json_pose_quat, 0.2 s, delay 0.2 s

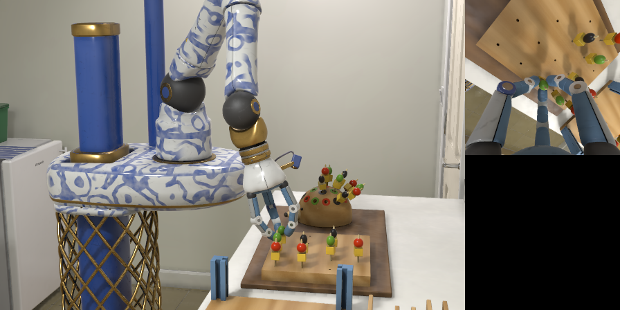R 355 -330 71, 31 -1 -95, 28 -96 10, 14, tips 0 -14 147, 14 8 147, -13 8 148. Base. Camera 558 -1656 503, -22 96 -20, 98 22 -1
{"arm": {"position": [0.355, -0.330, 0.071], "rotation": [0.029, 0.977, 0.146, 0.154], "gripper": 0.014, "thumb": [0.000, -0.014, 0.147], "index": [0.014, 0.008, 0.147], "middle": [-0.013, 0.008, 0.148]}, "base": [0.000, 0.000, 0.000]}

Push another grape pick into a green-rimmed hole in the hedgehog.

{"arm": {"position": [0.355, -0.330, 0.077], "gripper": 0.001, "thumb": [0.000, -0.008, 0.144], "index": [0.006, 0.003, 0.143], "middle": [-0.005, 0.003, 0.143]}}
